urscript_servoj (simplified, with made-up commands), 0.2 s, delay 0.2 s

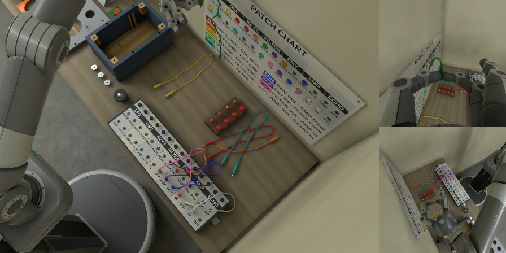R joints -8 50 20 53 147 -132 66, 760 -47 490, 7 -94 -34, -100 -8 0, 2, tips 0 -16 159, 30 94 177, 0 10 161, -30 94 177. Torso joints 877. Base. Camera 311 -425 1184, 23 22 -95, 66 -75 -2
servoj([-0.1431, 0.8776, 0.3517, 0.9197, 2.5629, -2.3031, 1.1461])
rq_move(251)
set_thumb([0.000, -0.016, 0.159])
set_index([0.030, 0.094, 0.177])
set_middle([0.000, 0.010, 0.161])
set_ring([-0.030, 0.094, 0.177])
set_torso([0.877])
set_base([0.000, 0.000, 0.0000])

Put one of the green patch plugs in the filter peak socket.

servoj([-0.0852, 0.7786, 0.3396, 1.3644, 2.5212, -2.1143, 1.3550])
rq_move(255)
set_thumb([0.000, 0.000, 0.148])
set_middle([0.000, -0.015, 0.144])
set_ring([-0.030, 0.093, 0.177])
set_base([0.000, 0.000, -0.0003])
